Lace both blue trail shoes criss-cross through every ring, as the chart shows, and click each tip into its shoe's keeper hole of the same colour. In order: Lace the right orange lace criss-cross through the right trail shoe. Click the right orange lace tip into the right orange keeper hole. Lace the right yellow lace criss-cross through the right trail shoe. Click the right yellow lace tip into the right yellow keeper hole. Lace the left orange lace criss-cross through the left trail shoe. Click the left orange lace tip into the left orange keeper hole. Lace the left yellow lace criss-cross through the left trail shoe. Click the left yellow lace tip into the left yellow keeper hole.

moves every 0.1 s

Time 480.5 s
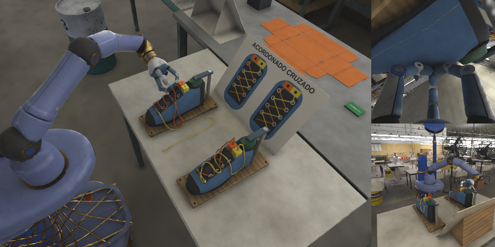C552 R491679437557532424551414502003t500489633i510505633m494503633e425622419

Rt500506497i494496496m504498496
Rt500505497i494497496
hold
hold
hold
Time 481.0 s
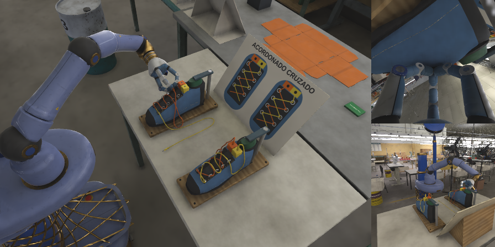C552 R491679437557532424551414502001t500491632i508506632m494504632e425622419

R498500506
R495498512
R490491518
R485482520e485501511
R481474520499499503500e481495509
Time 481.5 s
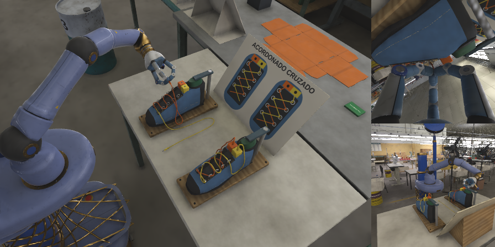C552 R487674445557532424552415502001t500491632i508506632m494504632e421624422

R480468520499496507500e479488506
R484462514500492515500e483475494
R487458508500487523500t500504497i495495496m504498497
R490457501499482528500t500505497m505497496
R492458498499478530500i494494495
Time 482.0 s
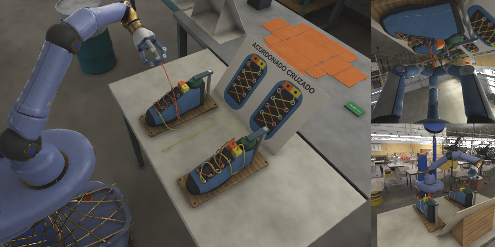C552 R479655450558552437576438519001t500492632i508506632m494504632e414610417

R493459497499476529500m506497495
R494459497500474528500
R494458497500472526500i493494495
R494458496500470524500
R494459497501468521500
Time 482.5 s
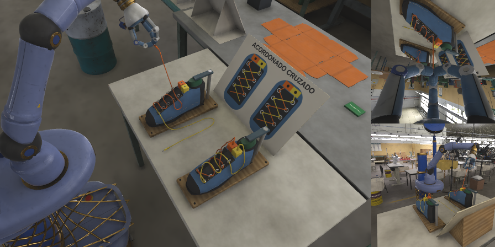C552 R475634450552578465576476560000t500491633i508505633m495504631e411592399

R494459497502467518500
R494459496502466515500
R494461496503466513500
R495468497503471509500
R497477498502479505500
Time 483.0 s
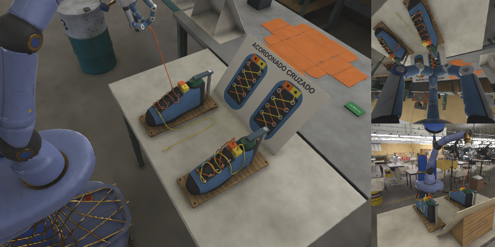C552 R472615449544590497536486592000t500491633i508505633m495503631e408583383

R498488500501488502500
hold
hold
hold
Ri494493495
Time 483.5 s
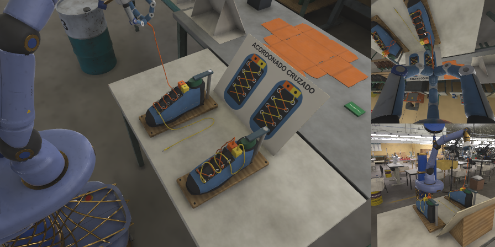C552 R472613449543590500530485594000t500491633i508505633m495503631e407582381

hold
hold
hold
hold
hold
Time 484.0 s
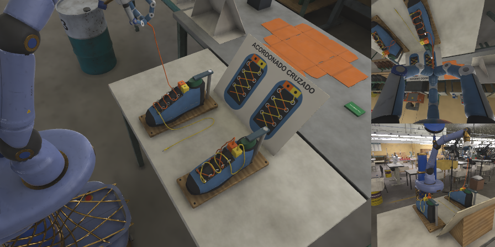C552 R472613449543590500530485594000t500491633i508505633m495503631e407582381

hold
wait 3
R503513502500498502500
R507528504500496503500
R512546506500494504500e511502494
R513558508500492504500
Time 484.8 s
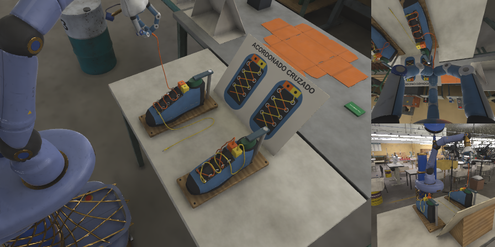C552 R475627451539592502525487596000t500491633i508505633m495503631e410583380

R515565509500490505500
R515566509500490505500
R516567509501490505500
R516568509501490505500
R515568509501489505500
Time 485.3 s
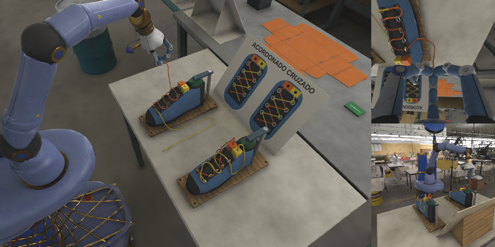C552 R483662456530595508508489599000t500491633i508505633m495503631e421589382

R514568509502489504500
R509567508502491503500
R500565505502493503500e523521506
R487559502501495502500i495493494m505497496e514514505
R477552498e504506506
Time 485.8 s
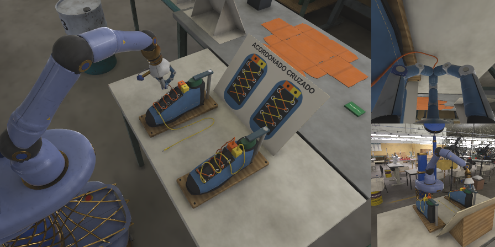C552 R482696459523596513496488599000t500491633i508505633m495503631e433599386

R472541495
R474530493
R477519490
R479512489
R480509489t500504498i497495497m503498498
